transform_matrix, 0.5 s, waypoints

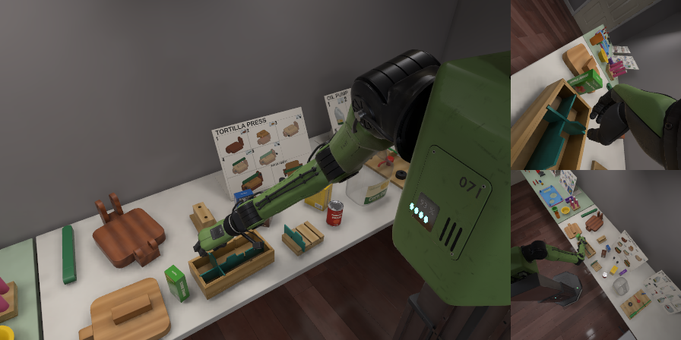R 333 -531 844, 10 -46 -88, 99 9 7, 18, tips 15 30 124, 23 63 125, 6 63 125, -10 40 65. Base. Camera 399 194 1668, -24 -77 -59, -95 32 -3
matrix: -0.043 0.994 0.101 0.333 0.884 0.085 -0.459 -0.531 -0.465 0.069 -0.883 0.844; gripper: 0.018; thumb: 0.015 0.030 0.124; index: 0.023 0.063 0.125; middle: 0.006 0.063 0.125; ring: -0.010 0.040 0.065
base: 0.000 0.000 0.000

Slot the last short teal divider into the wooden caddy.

matrix: 0.427 0.895 -0.131 0.337 0.845 -0.446 -0.296 -0.548 -0.323 0.016 -0.946 0.864; thumb: 0.014 0.031 0.124; index: 0.023 0.064 0.125
base: 0.000 0.000 0.001
